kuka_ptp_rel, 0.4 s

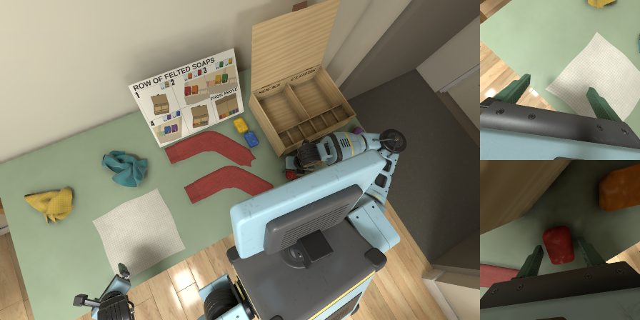R joints 118 64 -90 140 87 -89 106, 350 -250 846, -1 0 -100, -51 -86 1, 68. L joints 143 123 -92 139 -107 88 -136, 306 545 937, 44 25 -86, 50 -86 0, 110. Torso joints 340. Base. Camera 268 181 1868, 21 -23 -95, -49 -87 10

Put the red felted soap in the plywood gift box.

R: GRIP(61.8)
